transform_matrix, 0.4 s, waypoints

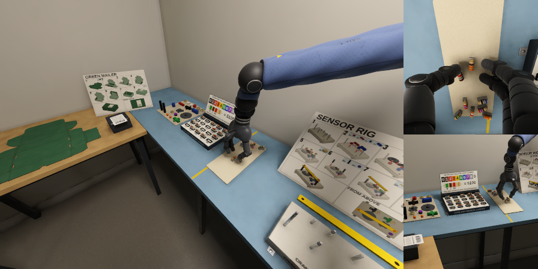R 622 -75 60, -1 0 -100, 72 70 0, 36, tips 0 -30 176, 15 29 178, -15 28 178. Camera 141 10 540, 77 13 -62, 16 -99 0
matrix: -0.696 0.718 -0.007 0.622 0.718 0.696 0.001 -0.075 0.005 -0.004 -1.000 0.060; gripper: 0.036; thumb: 0.000 -0.030 0.176; index: 0.015 0.029 0.178; middle: -0.015 0.028 0.178

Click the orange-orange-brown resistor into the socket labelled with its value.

matrix: -0.697 0.717 -0.007 0.622 0.717 0.697 0.001 -0.074 0.006 -0.004 -1.000 0.047; gripper: 0.024; thumb: 0.000 -0.024 0.176; index: 0.015 0.021 0.178; middle: -0.015 0.022 0.178
